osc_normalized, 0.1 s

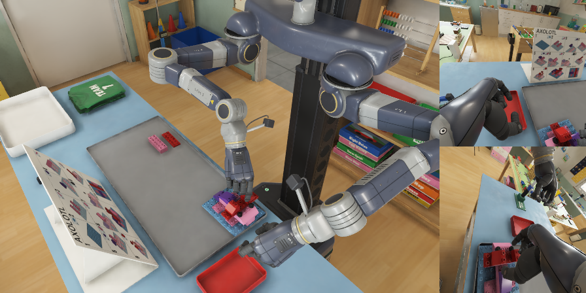R 391 148 896, 0 0 -100, 51 86 0, 33, tips 15 14 124, 15 79 125, 6 43 74, -10 40 66, -21 39 60. L 513 304 950, -4 -68 -73, -99 -5 10, 15, tips 17 -26 107, 17 -67 108, 6 -44 74, -10 -40 66, -22 -39 59. Base. Camera 831 625 1649, -45 -60 -67, -78 63 -4

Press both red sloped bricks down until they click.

[0.009, 0.000, 0.008, 0.000, 0.002, -0.111, 0.32, 0.000, 0.000, 0.000, 0.000, 0.000, 0.000, 0.000, 0.000, 0.000, 0.000, 0.000, 0.000, 0.000, 0.000, 0.000, 0.000, 0.000, 0.000, 0.000, 0.000, 0.000, 0.69, 0.000, 0.000, 0.000, 0.000, 0.000, 0.000, 0.000, 0.000, 0.000, 0.000, 0.000, 0.000, 0.000, 0.000, 0.000, 0.000, 0.000, 0.000]
